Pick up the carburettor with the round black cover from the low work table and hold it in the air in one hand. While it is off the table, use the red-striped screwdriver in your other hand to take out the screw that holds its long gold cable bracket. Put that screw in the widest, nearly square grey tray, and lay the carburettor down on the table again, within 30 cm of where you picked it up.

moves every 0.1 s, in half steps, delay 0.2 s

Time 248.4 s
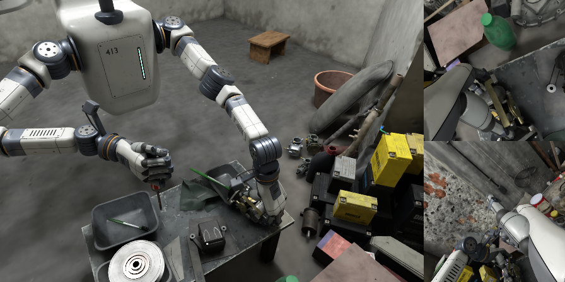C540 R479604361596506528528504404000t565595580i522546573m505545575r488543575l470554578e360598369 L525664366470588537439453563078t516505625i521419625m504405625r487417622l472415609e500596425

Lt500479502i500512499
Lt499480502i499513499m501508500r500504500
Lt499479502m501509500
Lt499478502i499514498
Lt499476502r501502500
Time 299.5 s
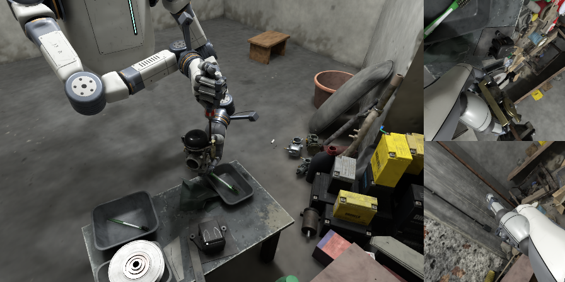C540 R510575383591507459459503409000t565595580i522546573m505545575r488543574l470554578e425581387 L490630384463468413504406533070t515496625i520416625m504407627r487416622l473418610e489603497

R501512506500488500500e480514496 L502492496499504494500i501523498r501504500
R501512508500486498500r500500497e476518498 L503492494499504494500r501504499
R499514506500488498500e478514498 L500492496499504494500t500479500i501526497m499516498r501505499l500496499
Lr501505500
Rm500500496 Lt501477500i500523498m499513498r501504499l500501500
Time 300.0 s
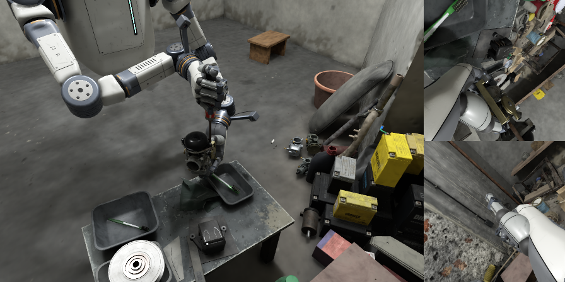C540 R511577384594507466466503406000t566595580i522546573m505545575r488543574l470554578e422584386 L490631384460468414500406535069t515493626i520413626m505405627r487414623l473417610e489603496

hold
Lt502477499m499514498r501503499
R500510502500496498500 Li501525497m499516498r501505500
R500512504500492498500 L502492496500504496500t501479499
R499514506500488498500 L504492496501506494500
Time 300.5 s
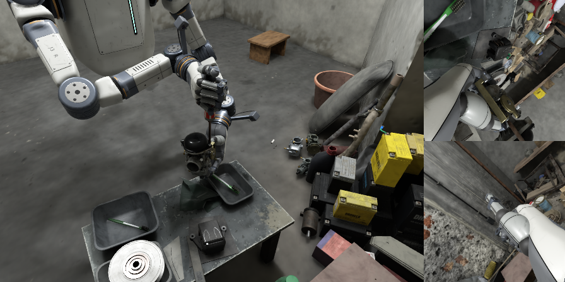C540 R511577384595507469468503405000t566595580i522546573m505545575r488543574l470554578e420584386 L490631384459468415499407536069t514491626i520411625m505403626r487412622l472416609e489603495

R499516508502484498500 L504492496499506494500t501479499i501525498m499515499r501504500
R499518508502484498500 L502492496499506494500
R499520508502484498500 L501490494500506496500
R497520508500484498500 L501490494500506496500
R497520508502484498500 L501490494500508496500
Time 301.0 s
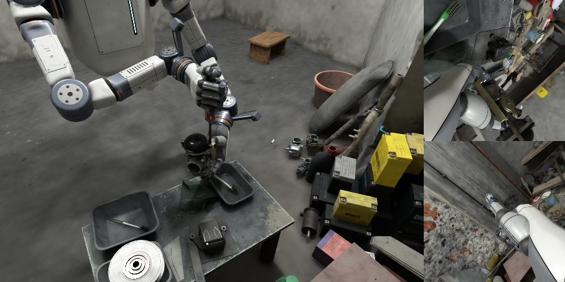C540 R512578386598508480479503402000t566595580i522546573m505545575r488543574l470554578e416584383 L491632383454469416496407537068t514490626i520410625m506402626r487411622l472416609e489603494

R497520506502488498500 L503488494
Rr500499497
R498518504502496496500l500499499
hold
hold
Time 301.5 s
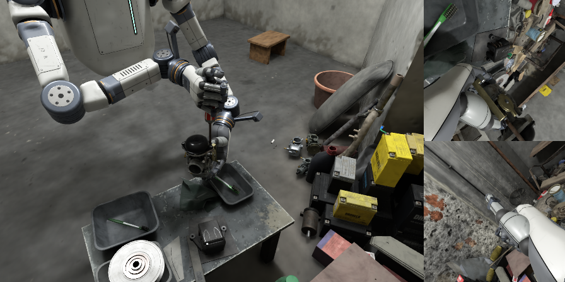C540 R512579388599508488488503401000t566594580i522546573m505545575r488543574l470554578e413584381 L491632383452470418495407537068t514488626i520409625m507403626r486412622l472415609e490603493

R497518506502488498500 L498486496500506498500
R497520510502480498500 L498488496500510498500
R497520510504478498500 L499488494500510500500
R497518510504476498500e472490479 L501488494500510500500
R497518512502476498500e470488477 L501486494498510500500
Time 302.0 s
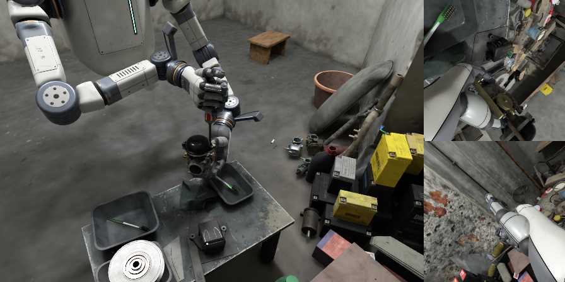C540 R511579389600508495494502400000t566594580i522546573m505545575r488543574l470554578e411583379 L491632383450470419495407537065t514487626i519408625m507407625r486411622l473415609e491603493

R495520512504476498500 L498488496500510500500
R495520512504476498500 L498488496500510500500
R495520512504476498500 L499486494498510500500
L501486494
L500486496500508498500
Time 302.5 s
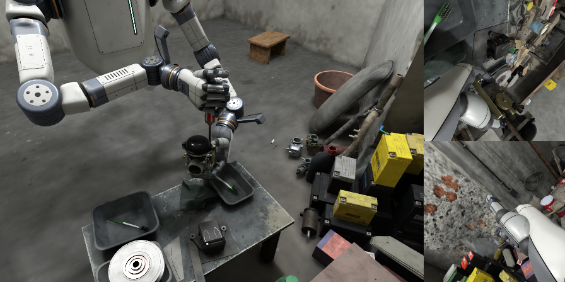C540 R511580392599508515515502401000t567594580i522546573m505546575r488543575l470554578e404579373 L491632383445469423498408539065t513487626i520407625m508407626r486412622l473417609e492603490

hold
hold
R493520507506484499500 L498486496500508500500
R491520511506472499500 L498486496500512498500
R491522513506466499500 L500486496500514496500
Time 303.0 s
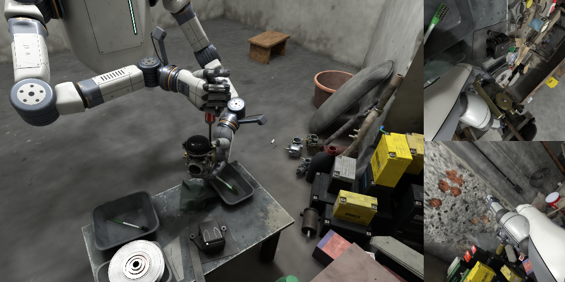C540 R511580393598508519519502402000t566594580i522547573m505546575r488543575l470554578e403578372 L491632383443469424498408539065t513487626i520407625m508406626r486412622l473417609e492603490

R491522515506466499500 L500486496500514496500
R489522513506466499500 L501486494500516498500
R489522513506468501500 L501484494500516498500
R491522509506478501500
R493520505
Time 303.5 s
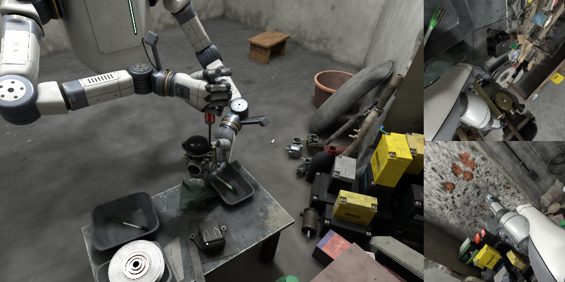C540 R509580397590508543543502410000t566594580i522547574m505547576r488544576l470554578e396573368 L491632383437470428499408539066t513487626i520406625m508406626r486412622l473417609e494602487

hold
R496518500506496499500l500499499
Li497521498r504504500
hold
hold
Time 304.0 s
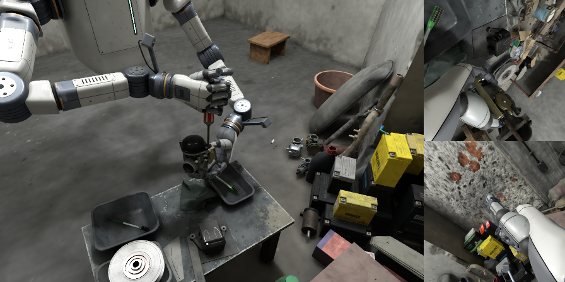C540 R508581398587509549549502413000t566594580i522546573m505545575r489542574l470553578e395572367 L490632383434471431500408539059t510484626i523414625m506406626r484410622l473417609e495602486

hold
R494516503506488499500 L498486496502508502500
R489514509508474499500 L498486496502514504500
R487512511508470499500 L498486498502516504500
R487512511506470499500 L498486498502516504500
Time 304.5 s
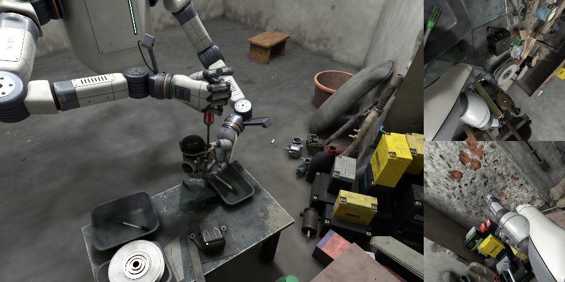C540 R508581399583509554554502416000t566594580i522546573m505545575r489542574l470552577e393570366 L490632383432471433502408539059t510484626i523414625m506406626r484410621l474417609e496601484

R485510509506468499500 L498486498504516504500
R485510509508468499500 L498488498504514504500
R485510509508470499500 L498488498504514504500
R483510509506470501500 L498490500504516504500
R483508509506468501500r500500497e492542521 L500490500504516502500
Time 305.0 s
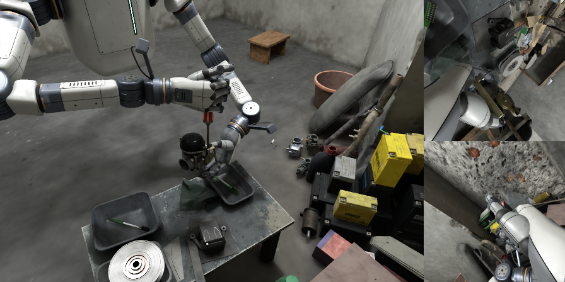C540 R504580402565509576576503435000t566594580i522546573m505545575r489542574l470552577e389570366 L489632384424470442510407536059t511484626i523414625m506406626r484410621l474417609e500600478

R483508507506470501500 L500490500502514502500
R488510505506482501500 L500492498502508502500
R494510503506494501500
hold
hold
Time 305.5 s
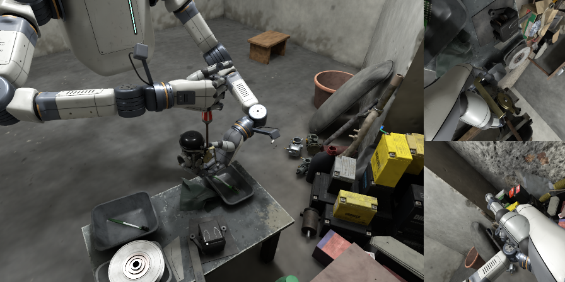C540 R500579404547508588588502453000t566594580i522545573m505545575r489542574l470552577e389574368 L489631384419469450516407532058t512484626i523414625m506406626r484410621l474417609e501598473

hold
hold
hold
hold
hold
hold
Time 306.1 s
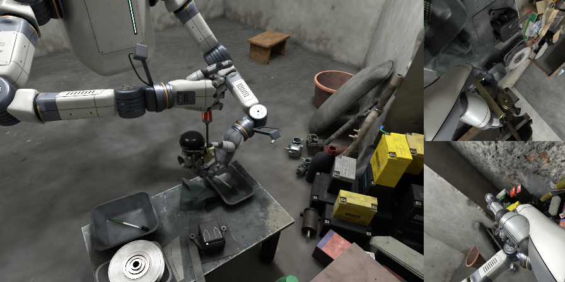C540 R500579404547508588588502453000t566594580i522545573m505545574r489542574l470552577e389575368 L489631384419469450516407532058t512484626i523414625m506406626r484410621l474417609e501598473

hold
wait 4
R498502500
R498494500
R498486502
R500484502504504502500
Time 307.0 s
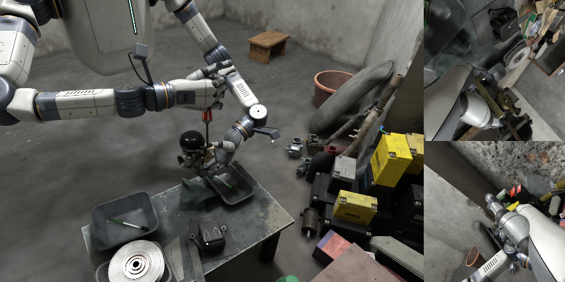C540 R500578404547508588588503453000t566594580i522545573m505545574r489542574l470552577e389574368 L489631384419469450516407532058t512484626i523415625m506407626r484410621l474418609e501598473

R510488497504524500500l501499499 L502502502502490500500t504483498r504504500l498501500
R519492494504544498500 L502504504502480500500
R521492488504556498500r500500497e522432474 L500504504500474500500
R522494482502564498500e542446484 L500502500500472500500t504481497i498519498r504504500
R520500476500568500500l500499499e552486501 L500500500500470500500
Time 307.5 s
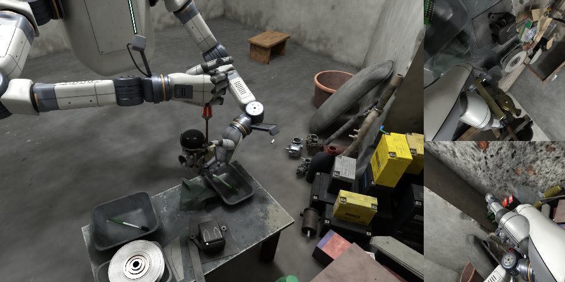C540 R504575402568505573573503431000t566595580i522545573m505545574r489541573l471552577e390564364 L489630384426469441511407535058t513485626i523417625m506409626r484412621l474419609e499600480

R518500474498570500500m500500496r500500497 L500498500498470500500t503481497i498520498m498510499l498501500
R516500473498570500500 L500500502498470498500t502479496i498521497m498511498
R513498471500570500500 L500498500498470500500
R511496469500570498500i500500497l500499499e578556553 L502498500500468500500
R507496470498570496500r500500497e570574573 L502498500500470500500
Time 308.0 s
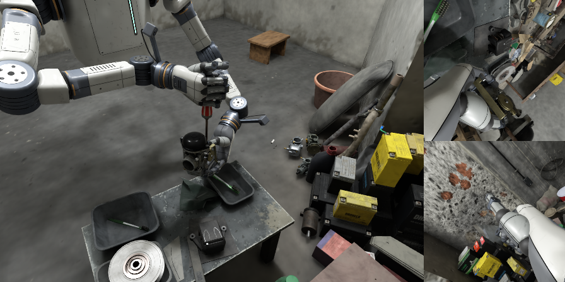C540 R510576393598506518518503402000t566595580i522545573m505544574r489541573l471551577e407568368 L490631383445469422500407537057t513486625i523418626m506410625r484413621l475420609e492603491

R503496470498570496500e564582590 L500500502498470500500t504472493i498517498m499518498r505504500l498501500
R499498468500570498500i500500497e562570596 L500500500498470500500
R496500476502556500500r500500497e550540575 L500498500498476500500t504473494m499518498r505505500l498502500
R495502490500528500500i500500496l500499499
R498504498 Li498513497r504505500l497502500
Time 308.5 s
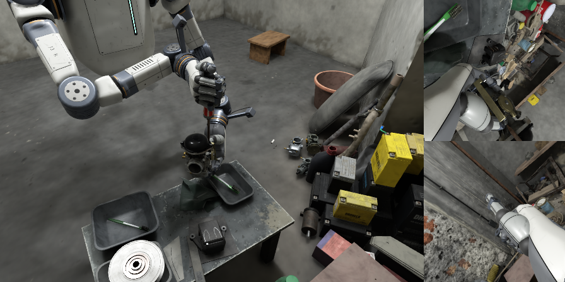C540 R510575383591505459459502409000t566595580i522544573m505544574r489540572l471550576e423585389 L492631383468469411489408536052t512487625i523429625m506412626r483415621l475421609e485604498

Rr500500497 L500496498
Ll497502500
hold
Rm500501496r500500497 L500498500r505505500l497503501
hold
hold
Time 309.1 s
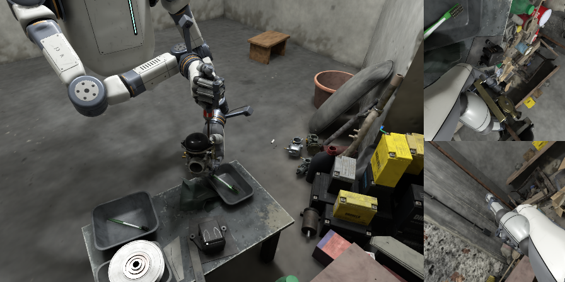C540 R509576382590504456456502410000t566595580i522544572m505543573r489540572l471549576e424585390 L492630383469468410489408536052t512488625i523429625m505413626r483416622l475424609e485604498

hold
Rr500500497
Rm501501496
hold
R500498500
R502496500 L500498502504500502500
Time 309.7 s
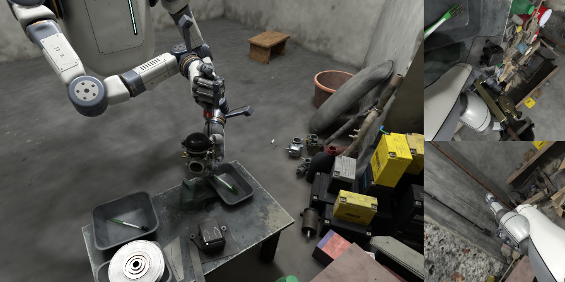C540 R509576382590504456456502410000t566595580i522544572m505543573r489539572l471549576e424585390 L492630383469468410489408536052t513488625i523430625m505414626r483416622l474424609e485604498

R504494500498500502500 L500498502506500503500e525488508
R504496500496500502500l500499499 L500496502506498501500e528486506
R504500500496500502500 L500496502506500501500t502471494l497501500e520490506
L500496502504500502500
L500498500
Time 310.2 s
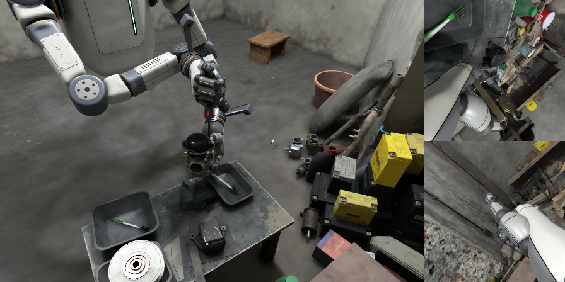C540 R510575382590504456456500410000t566595580i522544572m505543573r489539571l471549576e425584390 L492630383469473409489406532052t513488625i523430625m505414626r483416622l474424609e490602499

Rm500501496r500500497 L500498500500500500500
hold
hold
R500506500
R500510500r500500496
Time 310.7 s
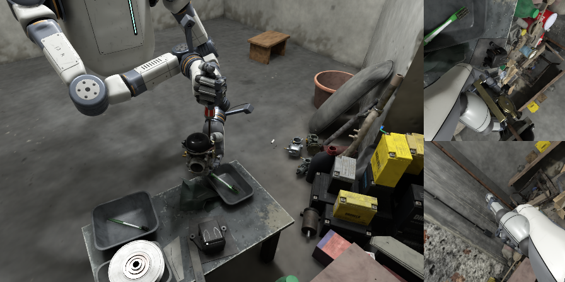C540 R510575382590504456456499410000t566595580i522544572m505543573r489539571l471549576e425584390 L492630384469474409489405531052t513488625i523430625m505414626r483416622l474424609e491601499

R500510500
R500508504500494502500 L498498498500502502500t501471495r505505499
R503508516500466502500m500501496l500499499e454516478 L498498498500516502500
R503504528500436500500e420510449 L500496498500532500500
R499502536500420500500e404488427 L502494500500540500500
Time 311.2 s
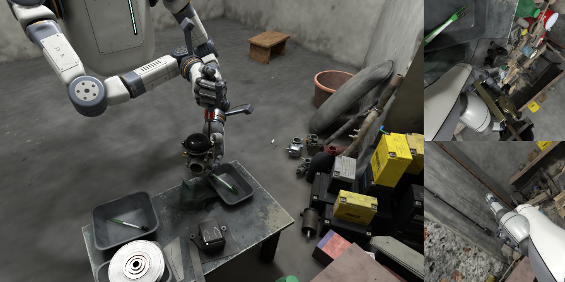C540 R511577383592505460460499408000t566595580i522544572m505543573r489539571l471549575e424585390 L491631384468474409491405531052t512488625i523430625m505413626r483416622l474424609e490601499

R492502539500416500500e402464423 L500494500500540500500
R486502539502416500500e406448427 L500494500500540500500
R481502536502416500500e416434434 L500494500500540502500
R475502532500418500500e430430448 L500494500500538502500
R471502528500420500500e445444465 L500494500500538500500
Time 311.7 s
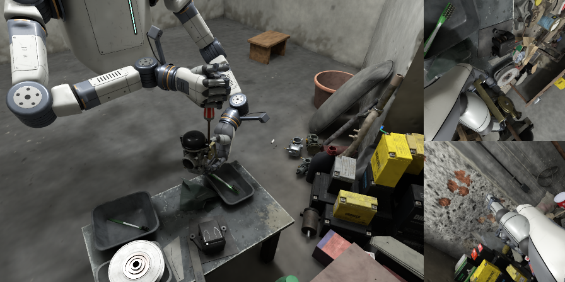C540 R509577397593504537537499407000t566595580i522544572m505543573r489539571l471548575e397576370 L490631385435474429503405532052t512488625i523430625m505413626r483416621l475424609e499600489

R472504522502430502500e457490492 L500496500500534500500
R472508516499440506500 L500496500500528502500
R473510512499444506500l500499499 L498496500500526502500
R471510507500440504500 L500496500500528500500
R468508503500436502500 L500496500500532500500
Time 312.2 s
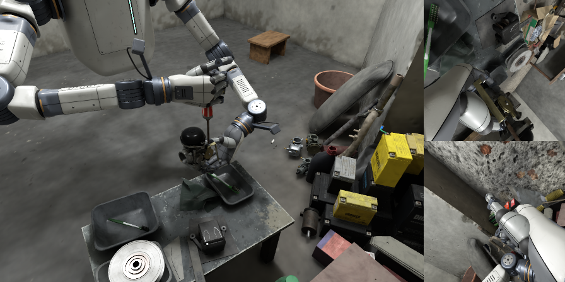C540 R502577404558505581581499442000t566595580i522544572m505543573r489539571l471548575e388573368 L489631386418473449512406530051t512488625i523430625m505413626r483415621l475424609e503597478

R464506501502430502500e556496503 L502494500500534500500m500516497l495502500
R462504497502426502500 L500494500500536500500
R466500495500434502500 L500492500500532502500
R478494494500462504500 L500492502500518502500
R490490497500488504500
